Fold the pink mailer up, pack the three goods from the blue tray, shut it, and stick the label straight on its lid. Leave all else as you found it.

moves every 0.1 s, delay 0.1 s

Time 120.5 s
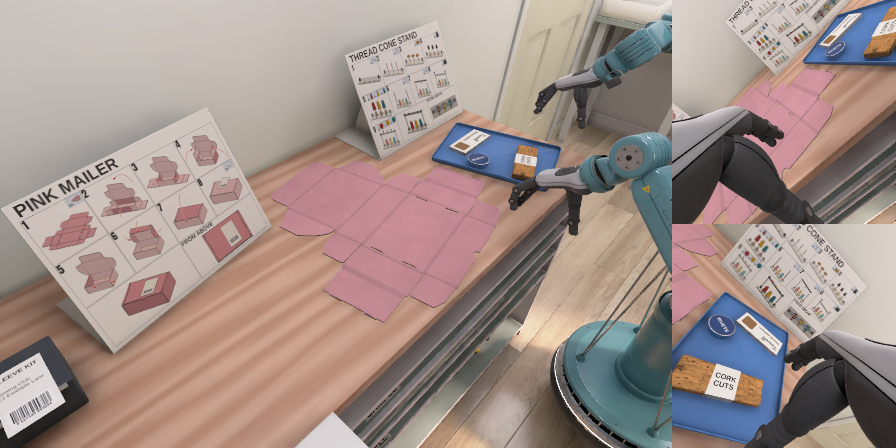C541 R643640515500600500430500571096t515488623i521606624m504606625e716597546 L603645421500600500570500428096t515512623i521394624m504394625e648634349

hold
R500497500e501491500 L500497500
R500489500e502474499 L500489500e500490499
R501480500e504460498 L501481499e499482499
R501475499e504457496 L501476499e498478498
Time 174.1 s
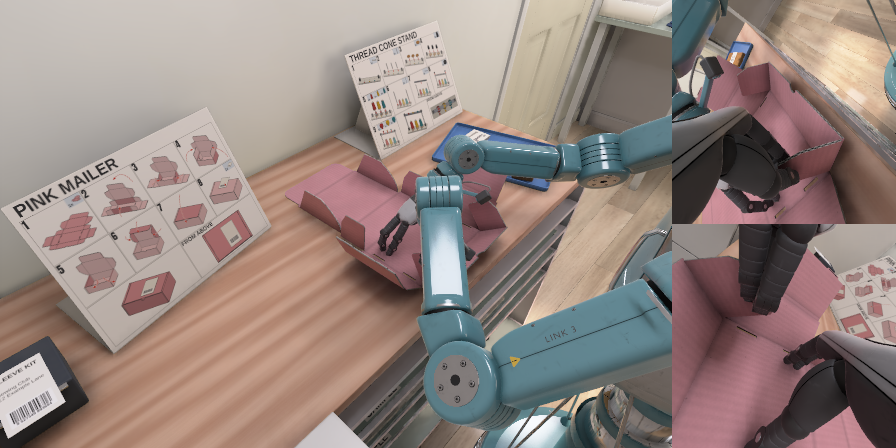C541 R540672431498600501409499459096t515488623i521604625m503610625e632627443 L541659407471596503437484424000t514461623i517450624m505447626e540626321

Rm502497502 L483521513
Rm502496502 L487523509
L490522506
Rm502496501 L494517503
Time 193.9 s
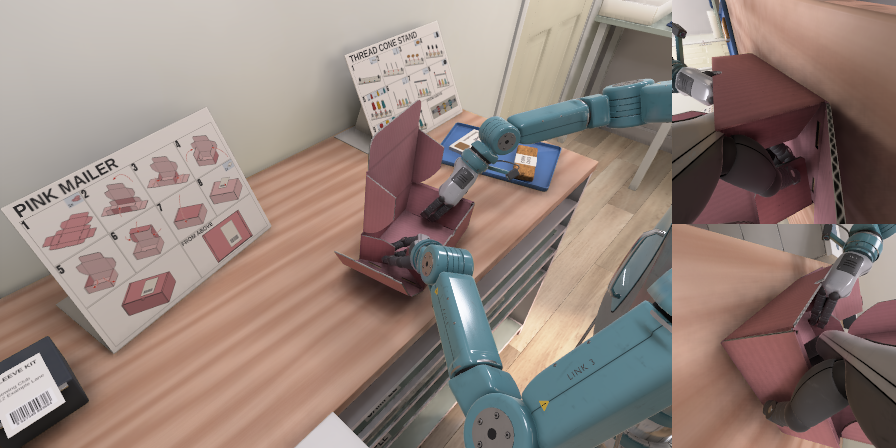C541 R557670457465588532441506419025t516529623i521570625m504568625e655610472 L527670417431560541443491418000t515461624i521447625m504451624e552636308

R502503505496498502500t501514496i500491498m501492498
R502503506495497503500
R502503506494496504500t501514496i500489497m500490497
R502502506494496504500
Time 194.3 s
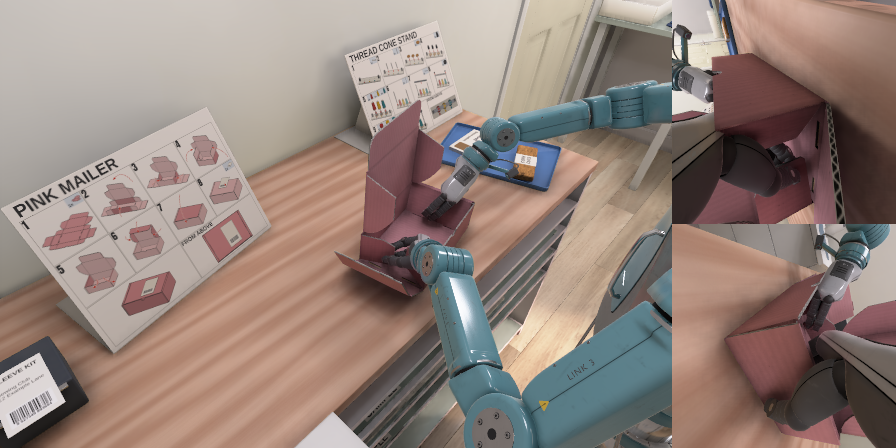C541 R557671458460588525445499417023t516532623i521571625m504568626e656611473 L527670417431560541443491418000t515461624i521447625m504451624e552636308

R501502505494497504500t501513496i499487497m500489496
R501502505494497503500t501514496
R501501506495496503500t501514495i499486496m501488495
R501501506495496504500
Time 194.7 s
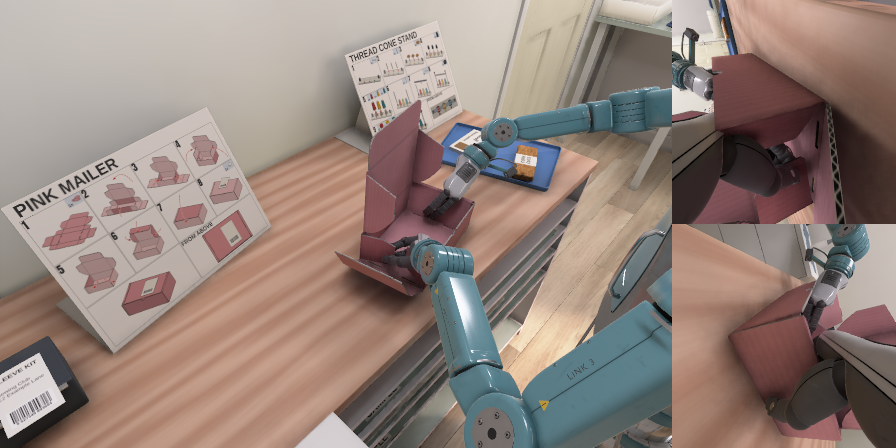C541 R558671458455588515449489415020t516534622i521571625m504569626e658614472 L527670417431560541443491418000t515461624i521447625m504451624e552636308

R501500505494497504500t501514495i500484495m501487495
R501500504494497504500
R501499504495497504500t501514496i500482495m500485495
R500498504496498503500t501515495i499483495m500485494
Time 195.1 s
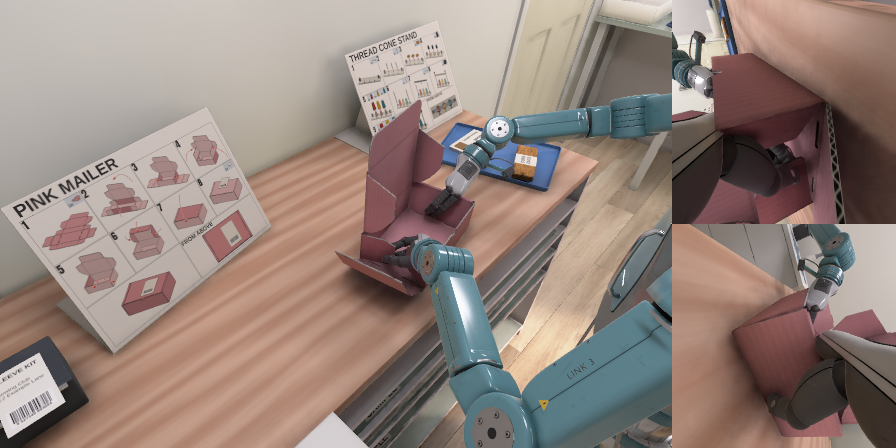C541 R558671459450586507454480413015t516537621i521568625m505567626e659617470 L527670417431560541443491418000t515461624i521447625m504451624e552636308

R500498503496498503500
Rt501515495i499486495m500487495
hold
hold
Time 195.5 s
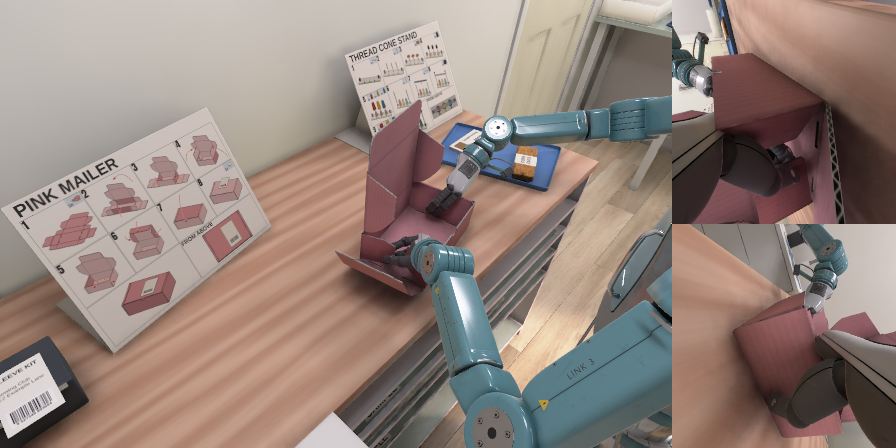C541 R558671460448585503456476413009t516538621i521563624m504562625e659618469 L527670417431560541444490418000t515461624i521447625m504451624e552636308

hold
hold
R499500500505503497500e501490507
R498501498511507493500
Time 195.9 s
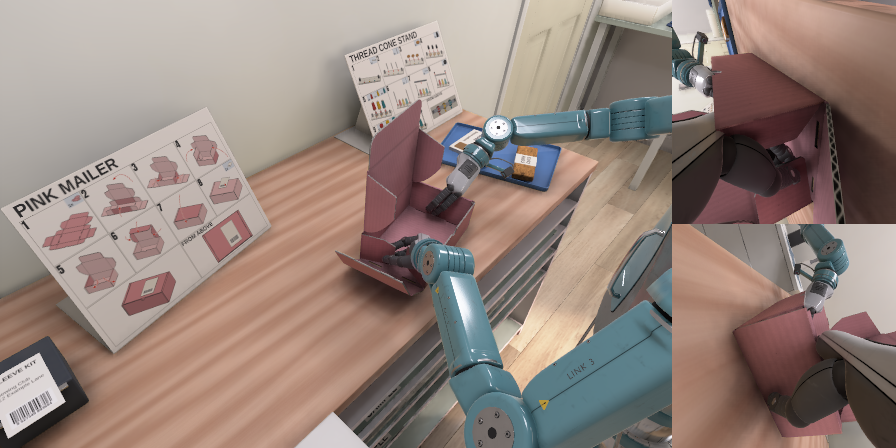C541 R558671460449586505455478414007t516539621i521561624m504561625e659618469 L527670417431560540444490418000t515461624i521447625m504451624e552636308

R497501496512508492500t501514496i500490497m501489495
R497502496511507493500t501508498i500494499m501491496
R498502498504502498500t501512496i500493498m501491496
R500502501496497503500t502517494i499492498m500491496
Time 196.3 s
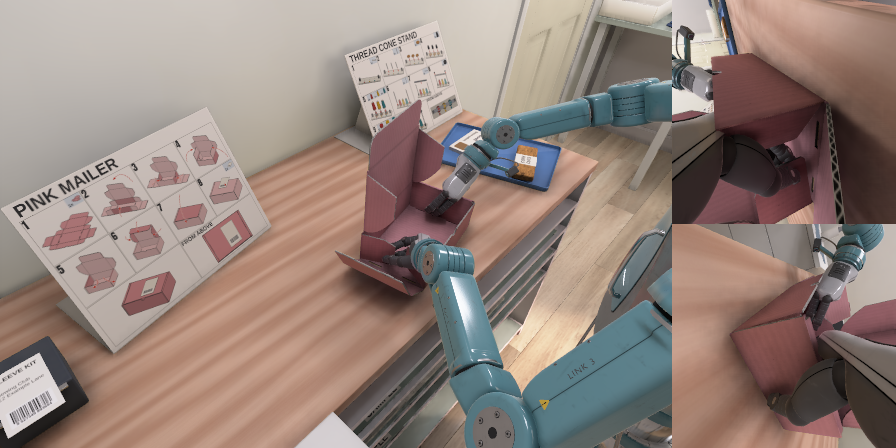C541 R558671459459588524445497416006t516538623i521559623m505559624e657610473 L527670417431560541444490418000t515461624i521447625m504451624e552636308

R500501503491495505500t502520492i499491497m500490496
R500501503489494507500m500490495
R500500503489493507500t502519492i500489496m500488494
R499499503491494507500
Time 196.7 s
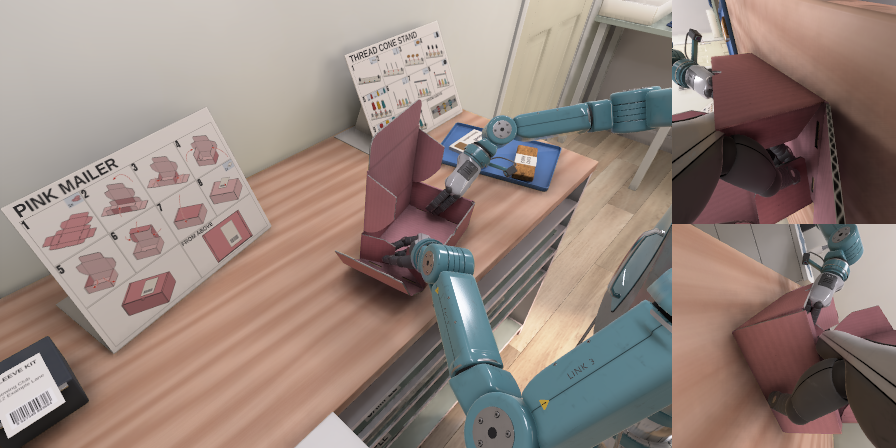C541 R559671460451587508453482414003t516540622i520559624m504559625e659615471 L527670417431560541444490418000t515461624i521447625m504451624e552636308

R499499502495497505500m501487494
Rt502517494i500491497m501489495
Rt502520492i499490496m501489494
hold
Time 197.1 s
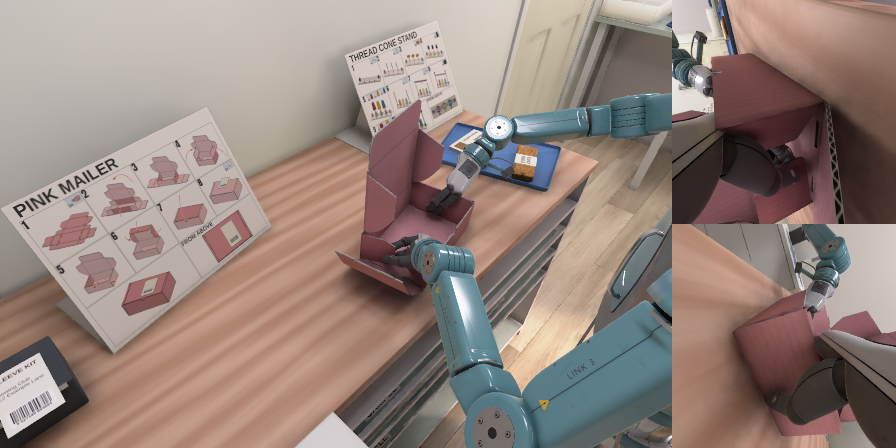C541 R558671460448586505455478413004t516539623i521558624m504558625e659616470 L527670417431560540444490418000t515461624i521447625m504451624e552637308

R500500501499499502500t501518493i499492497m501489494 Lt503479491i499514494m501504497
R500500501505501503500t501514495i500494498m501491495 Lt501493498i500505498m500502499
R500500500511504503500t501511497i500496499m501492496e510492507 Lt500501500i500499500m500499500
R500501498511505504500t500506498i500498499m501493496 Lt500501500i500499500
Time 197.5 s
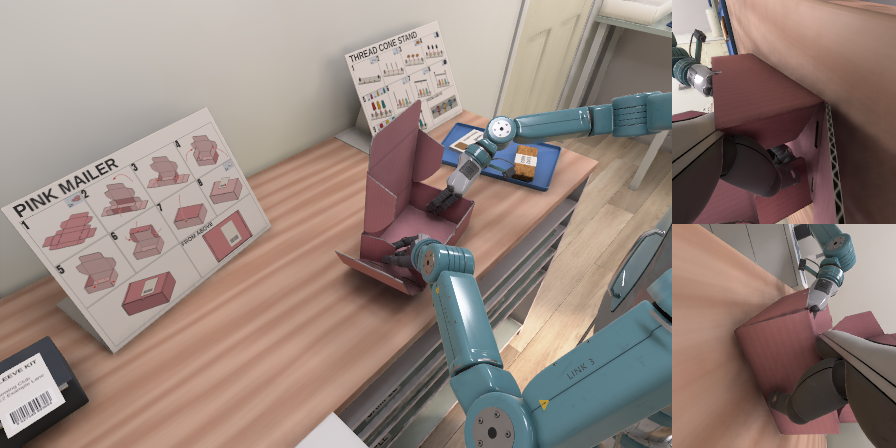C541 R558671460448584514452485413004t516540622i521560624m504559626e661614472 L527670417431560540444490418000t515463624i521446626m504450624e552636308

R500501497510504504500t499500500i500499499m500493496 Lt500501500i500498500m500498500
R500502498510504503500m500492496 Lt501501500i500498500m500497500
R500504497510505503500 L499507500t501505499i500494499m500492500
R500507497511506504500t498503499i500496499m500490495 L500504501t501511500i500488500m500488501
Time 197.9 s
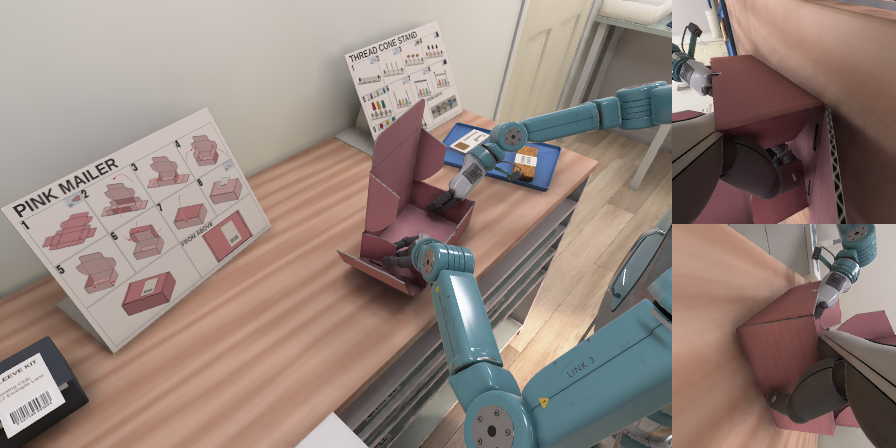C541 R559670460447581525448492415006t516539623i521561624m504559625e662612474 L527670417431561540443490418004t514465624i521444626m504447624e552636308

R501508498511505505500t499506498m500493496 L502500501t501518499i500485500m500487500
R501510499508503504500m500493497 L504493498500498500500t501524499i500483501m500485501
R501512500i500499500 L505485494499497497500t501524498i500486500m500483501
R501512501t499506498 L507475489498497494500t500518498m500487501e498498495
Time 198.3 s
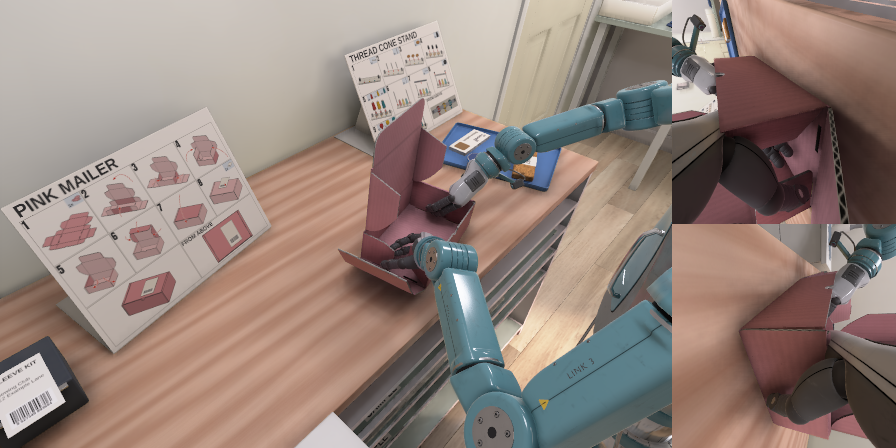C541 R558670459446576536444499417005t516537623i521558624m504558625e664612473 L529667416432563538445490417049t516490623i521424626m504427625e552636308

L510467485496497491500t500511498
R502509502 L514463479495497487500t499494501
R502508502 L516464475495498485500t499489502
R502507502 L518475469497501484500
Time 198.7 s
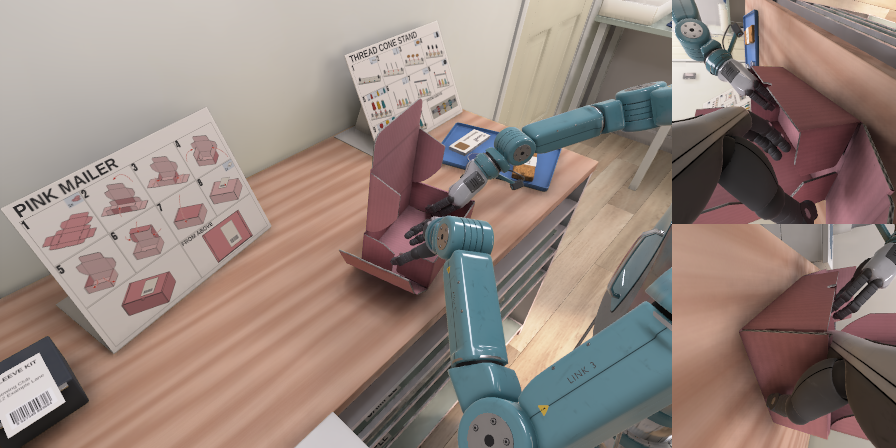C541 R558670459446576536443500418005t516537623i521558624m504558625e663612473 L535653407443576532446495416058t515493623i521420625m504420625e548632304

L519486464499504483500t500494501
L518494460500506482500
L514499458502506483500e501471448
L501504456506504486500e506461441
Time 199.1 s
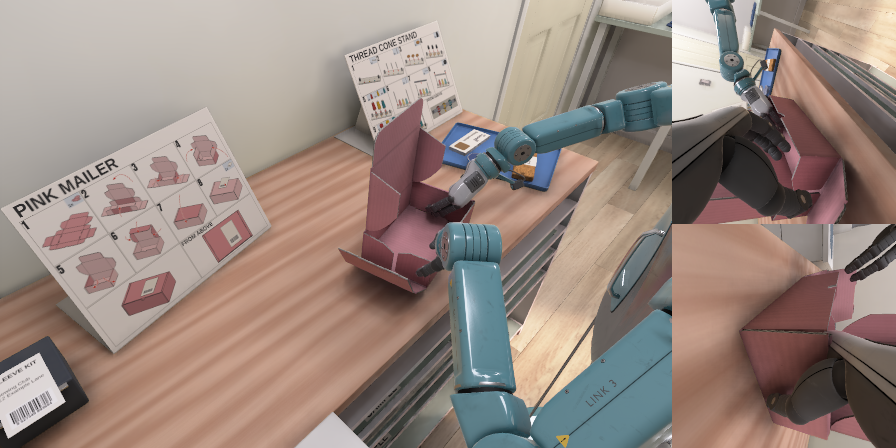C541 R558670459446576537443500418005t516537623i521558624m504558625e664612473 L543649392463586535441507419052t515487624i521420625m504420625e546625291

L487508455509502489500e506448441
L477510458510499492500e506447453
L473512463510497495500e513467467
L467512469510497496500
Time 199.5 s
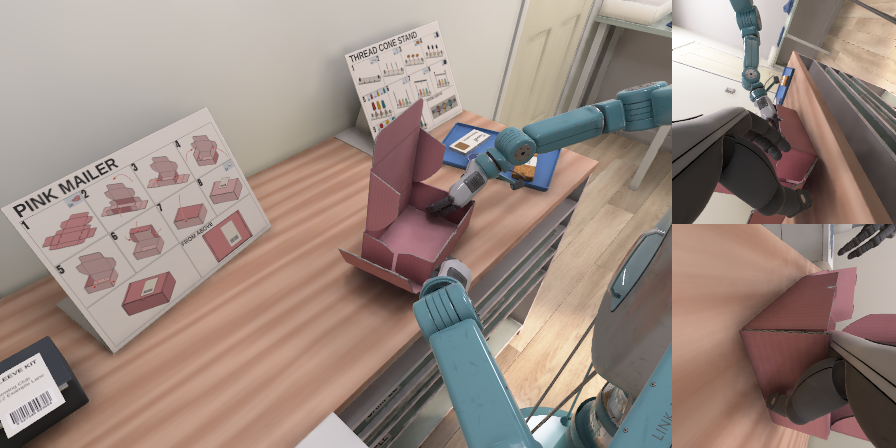C541 R558670459446576537443500418005t516537623i521558624m504558625e664612473 L538652374476585547442526423052t515487624i521420625m504420625e549606268

L462512474510498496500
L459509491508499497500
L458506513
L459503526501500500500
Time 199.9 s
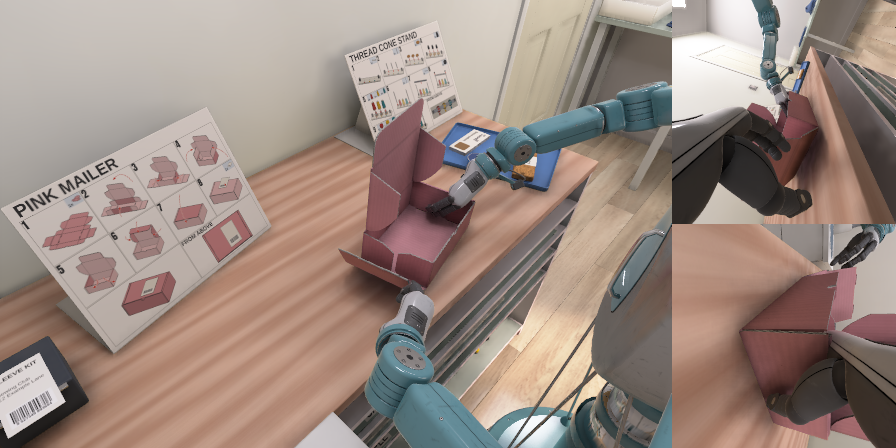C541 R558670459446576537443500418006t516537623i521558624m504557625e664612473 L520656368479579557446539425052t515487624i521420625m504420625e555614268

L462502527
L468502523e480509530
L475501519
L485501512
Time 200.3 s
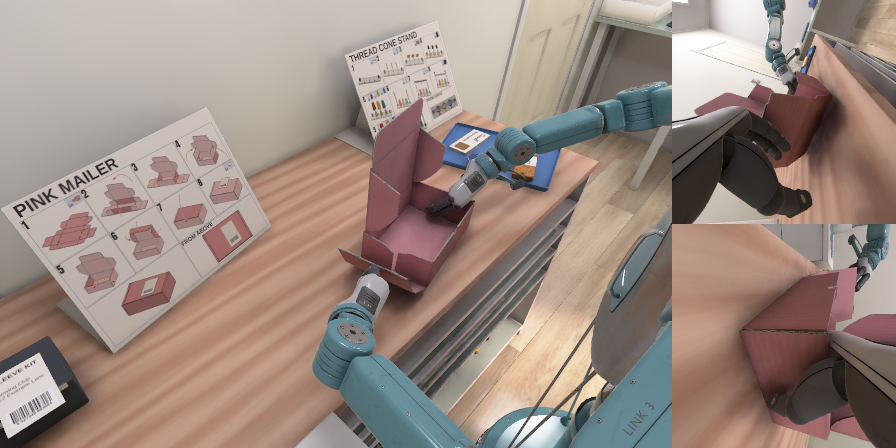C541 R558670459446576537443500418005t516537623i521558624m504557625e664612473 L507657377479579557446539426052t515487624i521420625m504420625e548619279

L494500505
hold
hold
L511496513
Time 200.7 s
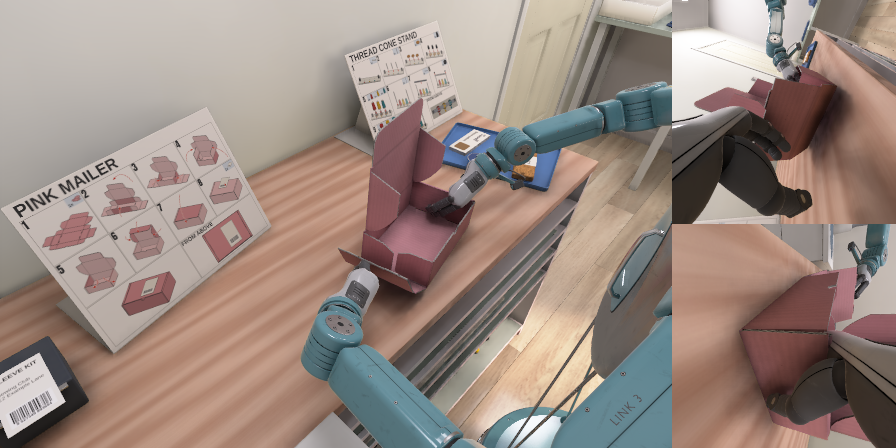C541 R558670459446576537443500418005t516537623i521558624m504557625e664612473 L504657379478579557446539425052t515487624i521420625m504420625e545620283

L523490527
L527485536500502500500
L525483537500505500500
L521486536500506500500
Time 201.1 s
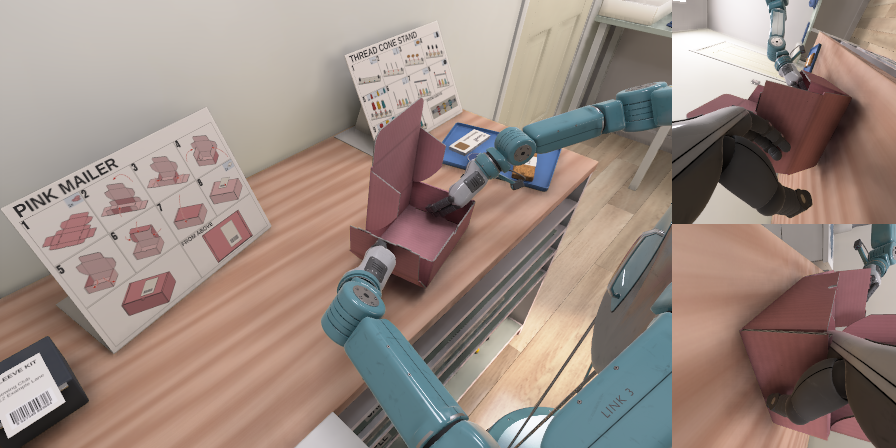C541 R558670459446576537443500418005t516537623i521558624m504557625e664613473 L513652391479579557444539426052t515487624i521420625m504420625e544620286

L520490534500506500500
L519495532500506500500m501499500
L518500531500507500500
L519507530500507499500i500497500m501497500
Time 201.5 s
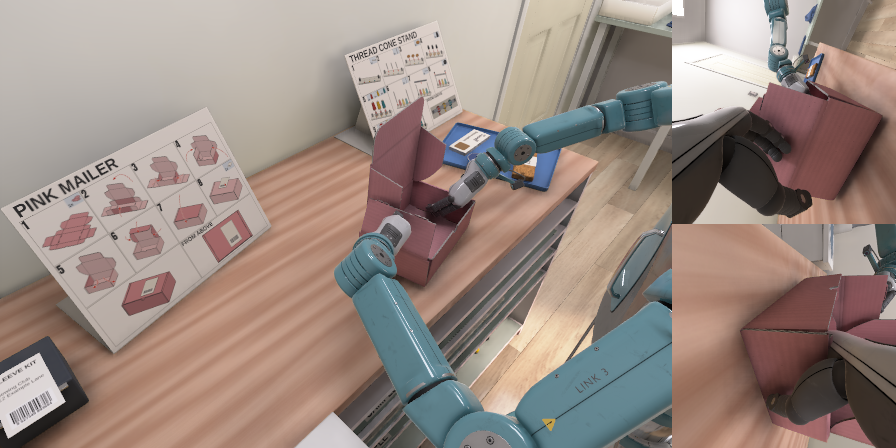C541 R559671460446576537443500418007t515535624i521558624m504555624e664612474 L521648406485579560437539432047t515487624i521423625m503426624e540623299

Rt500508498m500497499 L520514529499507500500i500496500m501492501
Rt502511498m500499500 L516518523i501492501m501491501
L509516514i501484502m500498500e502504511
Rt502511497m500499499 L504516506i501489501m500501500
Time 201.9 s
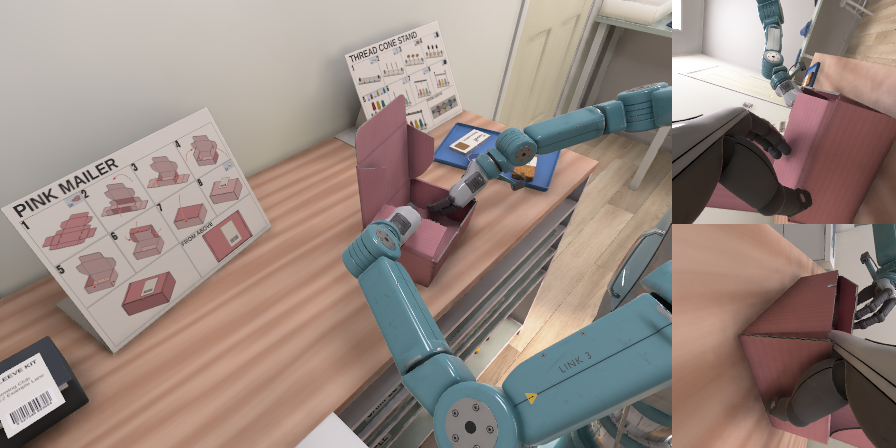C541 R559671460446575538443500418008t514533625i521558624m504554624e664613473 L527653415489579560433539436052t515486624i521420625m505418625e541626307

L502515504
Rt503511497m500499499 L501510504
L499504505i501500500
Rm500499500 Li501502500
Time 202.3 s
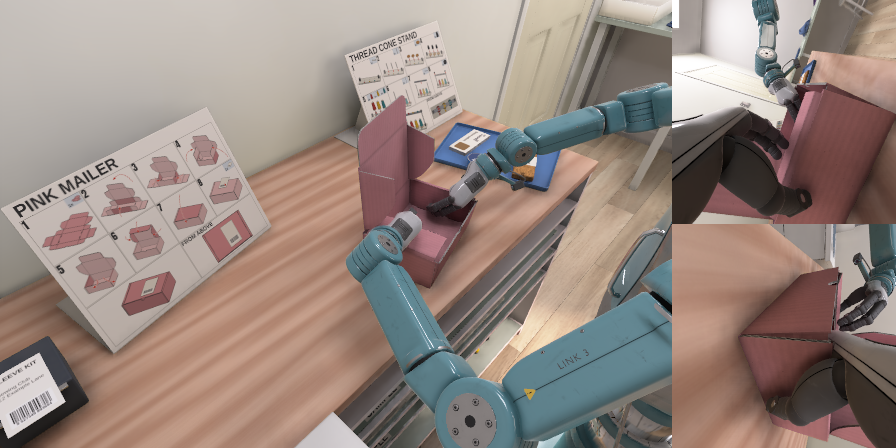C541 R559671460446575538443501418007t514534624i521558624m504555624e664613473 L528657417489579560433539436055t515486624i521414626m504420625e542628309

Li501503500
Lt500496500i500501500m500501500
Lt500492500i499503500m500502500
hold
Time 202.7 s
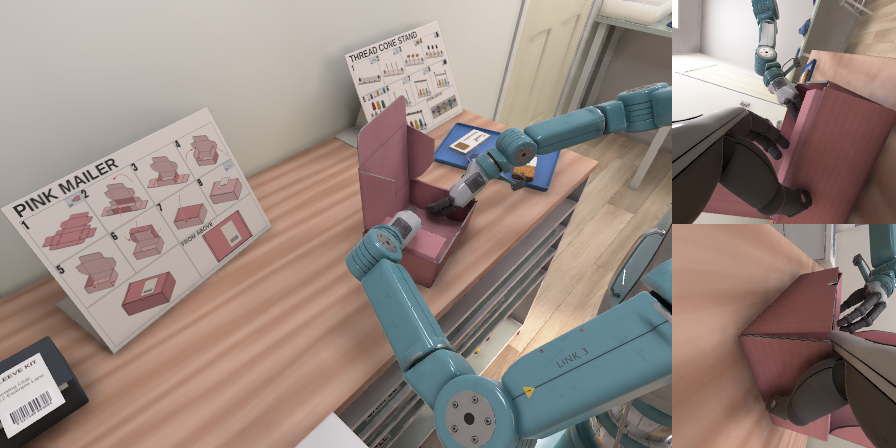C541 R559671460446575538443501418007t514534624i521558624m504555624e664613473 L528657417489579560433539436053t515485625i522414625m504420625e542628309

Rt503515495i500498499m500498499 L500502501499500500500t500493499i499504500m500502500
Rt505524491i500492497m500495498 L503506502495497503500i500505500
Rt505529488i499489496m500494497 L505511503490493506500
L505515502488492508500t502494500m500501500
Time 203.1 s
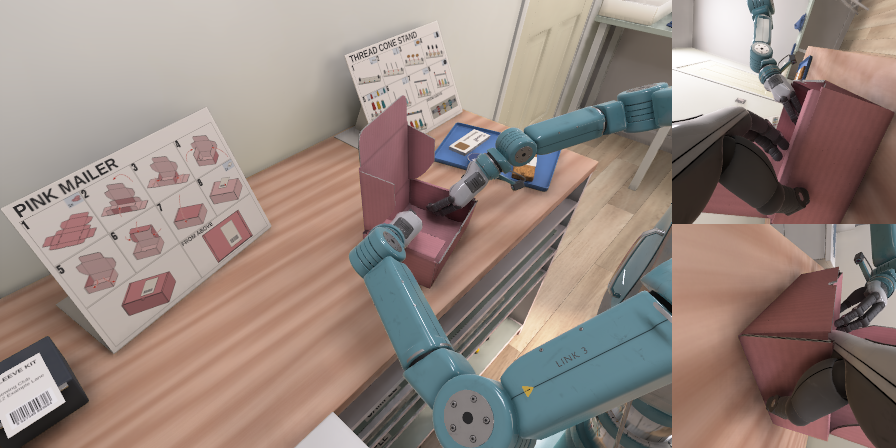C541 R559671460446575539443501418004t514535624i521554622m504555624e664613473 L528658417484582555434533432049t513483624i521416625m505422625e541627309

Rm501493497 L504517501488492508500i500502500
Rt506528488 L503518500488492507500t504493500i500502500m500502500
L503517500488492507500t504493500i500502500m500503500
L503516501488493507500t503493499i500504500m500503500
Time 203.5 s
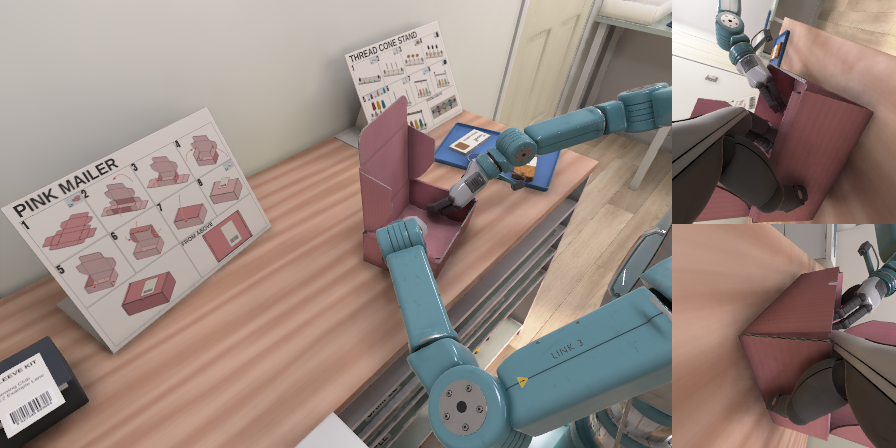C541 R559671460446575539443501418004t515535624i520554623m505555624e664613473 L529664416469587538441513421043t514480624i521420625m505424625e540626310

L503514501489493507500t503492499i500505500m500504500
L503513501490494506500t502491498i500505499m500504499
L502511502492495504500t502489498i500505499m500504499
L502508502496497502500t503488498i500504499m500503499
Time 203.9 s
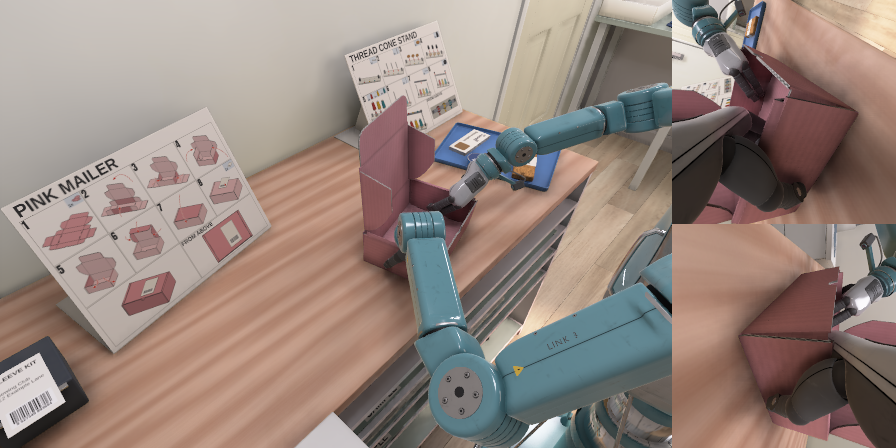C541 R559671460446575539443501418004t515535624i520554623m505555624e664613473 L529669416457588519449494414035t513477624i521425625m505429624e541628316

Lt504488498i500503500
Lt504487498i500503500m500502500
Lt505486497i500503500
Li500504500m500502500
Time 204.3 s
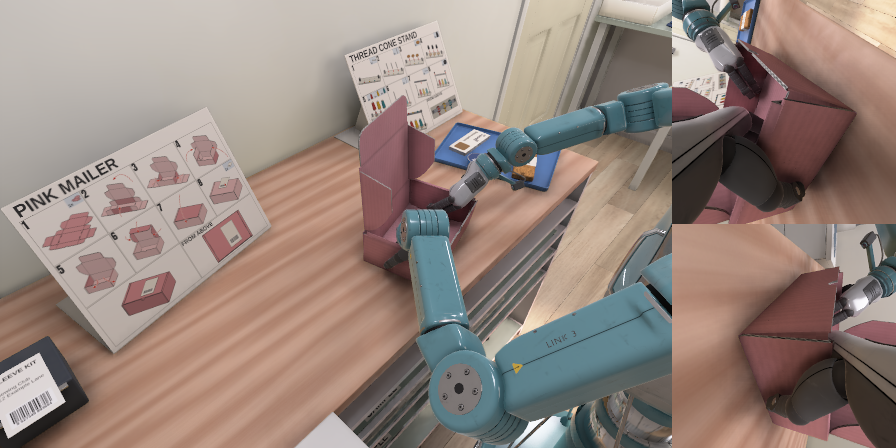C541 R559671460446575539443501418004t515535624i520554623m505555624e664613473 L529670416456588519449493414032t513476624i521427625m505430624e542628317

Lt505485497
Lt505488498i500502500
Lt505490499i500499500m499500500
hold
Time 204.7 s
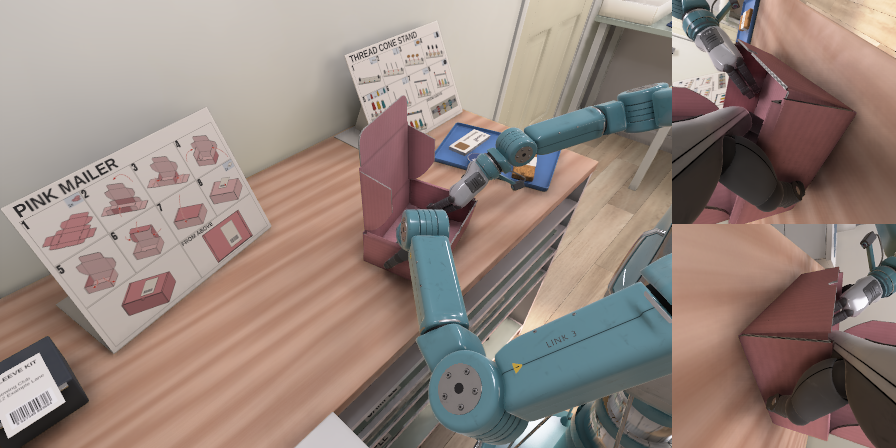C541 R559671460446575539443501418004t515535624i520554623m505555624e664613473 L529670416456588518449492414032t513476624i521428625m504431624e542628317

L502505502t506481495i500505499m500503499
Rt506529487m500494497 L501506501t506478494i500508498m500504499
L501507500t506476493i500511498m500507499
L501506500501501499500t506476493
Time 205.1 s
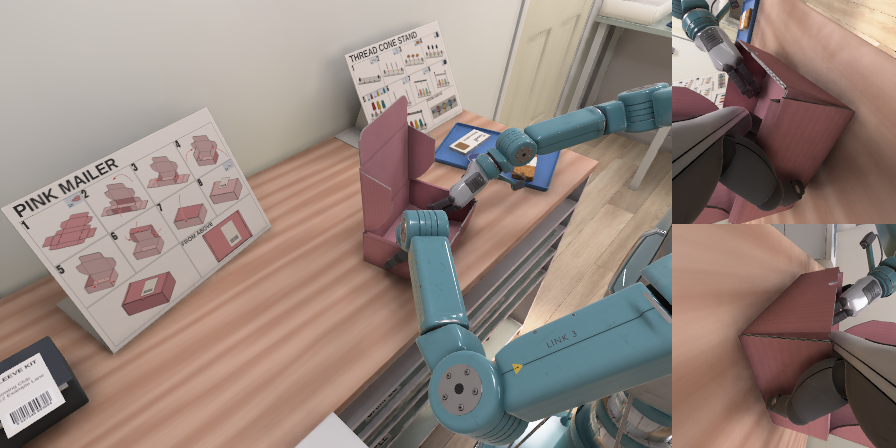C541 R559671460446575539443501418004t515535624i520554623m504555624e664613473 L529670415456588518449492414028t513474623i521429624m504432624e541628317

Rt507528488 L500505500503502497500t507476493i499509498m500506498
L500505500504503496500i499509498
L500505500505504495500t508476492i499510497m501506497
L500504500506504495500i500511497
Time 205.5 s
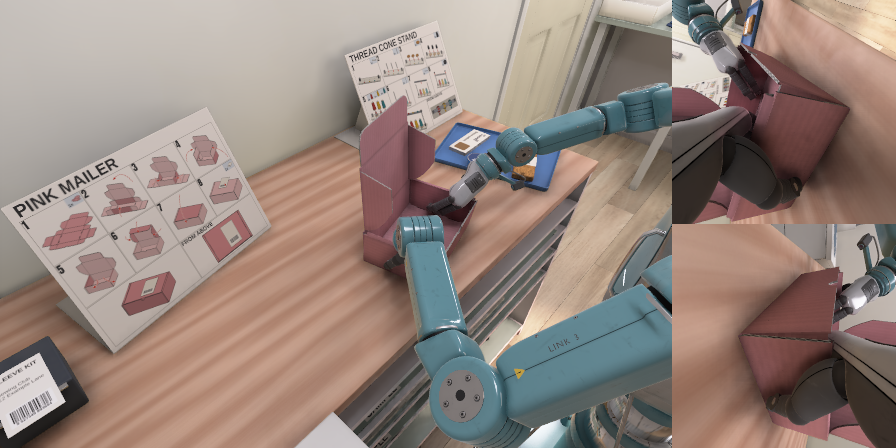C541 R559671460446575539443501418004t515535624i520554623m504555624e664613473 L528670414459588524446498416023t513470622i520431624m504433624e541628313

L500504500507504495500
L500505500507504494500m500507497
L500504501506504494500
Rt507529487m500495498 L500504501506504495500t507481494i500511497
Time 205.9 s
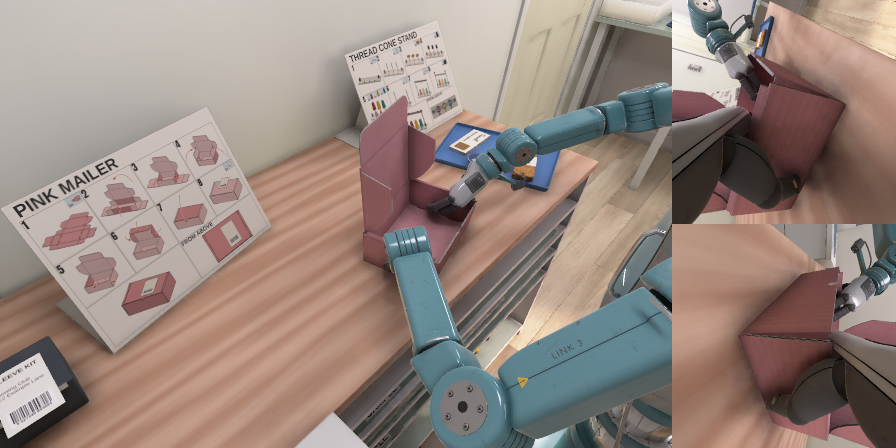C541 R559671460446575539443501418004t515535624i520554623m504555624e664613473 L528670414465588533442508419020t514467621i521431624m504434624e541627310

L500504501506504496500
L500504500505504495500
L500503500505504495500t506483495
L500503501505503496500i499512497m500508497
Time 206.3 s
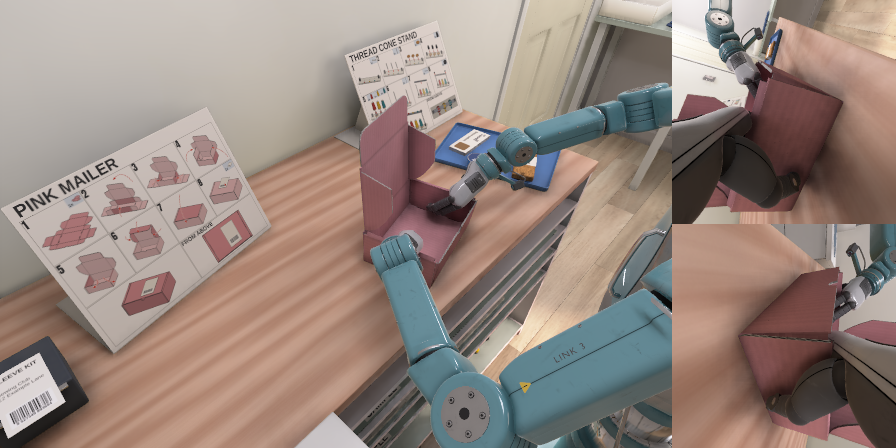C541 R559671460446575539443501418004t515535624i520554623m504555624e664613473 L527670413473586542438518423018t515465621i521431624m504433624e540626308

L500503501505503496500
L500502501505502496500t506485495
L500502501t506486496
hold
